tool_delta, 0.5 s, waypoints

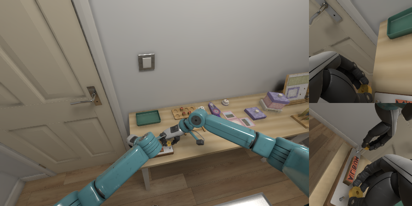R 78 594 307, 0 100 0, -100 0 2, 18, tips 15 31 124, 24 65 125, 7 65 124. L -89 593 277, 1 100 0, 78 0 -62, 16, tips 16 -33 124, 24 -62 125, 6 -65 125. Base. Head -11 44. Camera 669, 0 70 71, 100 0 0

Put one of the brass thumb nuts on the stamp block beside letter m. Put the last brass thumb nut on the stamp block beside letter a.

R501501499500500500485t501510497i499494498m500495498 L493508500499499492485t500483495i499506498m500511495 B500500500 E500500
